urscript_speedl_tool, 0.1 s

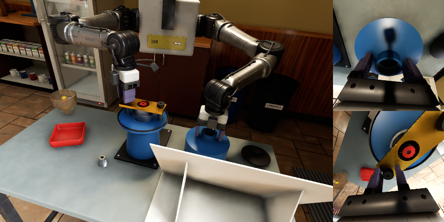R -117 322 582, 0 100 0, 59 0 -80, 32. L 190 453 563, 0 100 0, 97 0 -26, 76. Camera 552, 3 54 84, 100 -6 0

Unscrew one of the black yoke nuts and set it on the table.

speedl(in_tool([0.000, 0.000, 0.000, 0.02, 0.00, 2.01]), a=5) # right
rq_move(168) # right
speedl(in_tool([0.000, 0.000, 0.000, 0.00, 0.00, 0.00]), a=5) # left
rq_move(50) # left
